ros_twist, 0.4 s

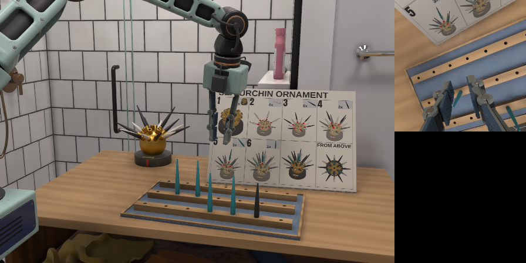R 503 -375 179, 18 10 -98, -20 -97 -13, 26. Base. Camera -542 -535 425, 95 20 -22, 21 -98 0

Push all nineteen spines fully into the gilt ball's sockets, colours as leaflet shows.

twist: {linear: {x: -0.187, y: -0.147, z: -0.033}, angular: {x: -0.18, y: 0.32, z: 0.01}}
gripper: {position: 0.026}
cmd_vel: {linear: {x: 0.000, y: 0.000}, angular: {z: 0.000}}
